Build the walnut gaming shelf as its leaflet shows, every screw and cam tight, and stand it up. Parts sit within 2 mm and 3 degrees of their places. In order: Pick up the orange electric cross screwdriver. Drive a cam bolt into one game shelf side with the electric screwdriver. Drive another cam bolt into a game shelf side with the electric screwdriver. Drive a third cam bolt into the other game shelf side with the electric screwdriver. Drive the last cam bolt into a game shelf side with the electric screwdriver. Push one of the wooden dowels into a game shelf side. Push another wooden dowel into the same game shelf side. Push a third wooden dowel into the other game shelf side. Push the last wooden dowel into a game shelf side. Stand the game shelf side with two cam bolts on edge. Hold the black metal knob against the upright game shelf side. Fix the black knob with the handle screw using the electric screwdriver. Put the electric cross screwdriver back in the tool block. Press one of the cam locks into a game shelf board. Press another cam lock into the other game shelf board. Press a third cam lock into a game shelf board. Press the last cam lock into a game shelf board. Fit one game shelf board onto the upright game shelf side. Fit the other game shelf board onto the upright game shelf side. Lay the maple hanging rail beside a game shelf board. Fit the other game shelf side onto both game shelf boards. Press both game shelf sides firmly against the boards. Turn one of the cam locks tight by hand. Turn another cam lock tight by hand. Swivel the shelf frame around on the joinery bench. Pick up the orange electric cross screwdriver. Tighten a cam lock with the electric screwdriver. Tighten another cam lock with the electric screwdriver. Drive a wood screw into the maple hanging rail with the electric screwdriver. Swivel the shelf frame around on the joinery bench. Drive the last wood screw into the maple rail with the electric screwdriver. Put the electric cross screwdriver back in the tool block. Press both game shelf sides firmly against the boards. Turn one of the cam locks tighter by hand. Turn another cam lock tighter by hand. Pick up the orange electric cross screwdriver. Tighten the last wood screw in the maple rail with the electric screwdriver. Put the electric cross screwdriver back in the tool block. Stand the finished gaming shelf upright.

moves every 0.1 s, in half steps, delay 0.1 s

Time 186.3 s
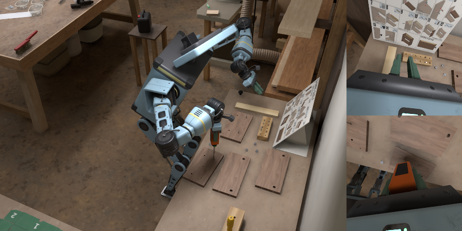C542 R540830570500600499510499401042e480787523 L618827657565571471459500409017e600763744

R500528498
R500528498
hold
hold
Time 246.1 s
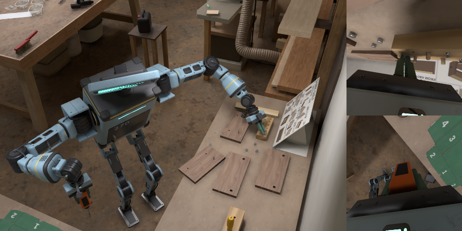C542 R382826476501600500418501442042e313786506 L618868610541570441582500557004e542793685

L509510506
L506510501
L503510497
L501510494
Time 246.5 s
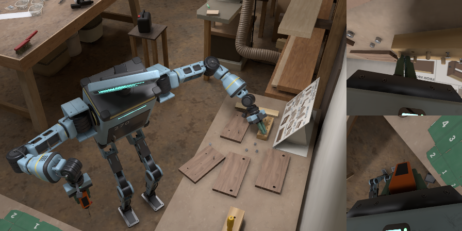C542 R382826476501600500418500442042e313786506 L619868611541570442582500557004e542793684

L497510495
L496508493502504500500
L496508491
L496508491500500502500
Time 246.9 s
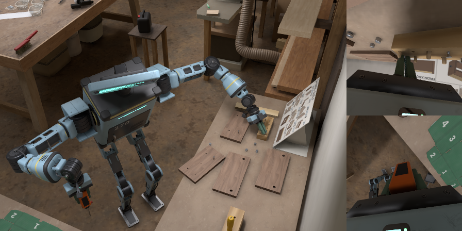C542 R383826476501600500418500442042e313786506 L619868610541570442582499557004e542793684

L497508495500494502500
L496508499
L494508500501502502500
L494508500501508502500
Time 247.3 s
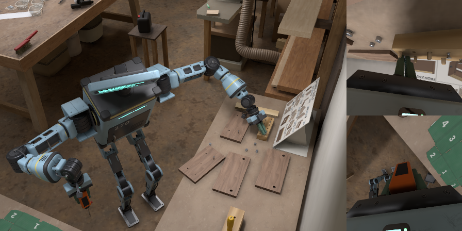C542 R383826476501600500418500442042e313786506 L619868609542570442581499559004e542793684

hold
L495508503501500502500
L497508505501496502500
L497508505501494502500
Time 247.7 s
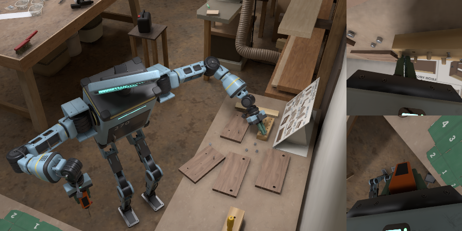C542 R382826476501600500418500442042e313786506 L618868609541570442582500558004e542793684

L497508503501500502500
L499510506501506502500
L500510506502506500500
L500510508
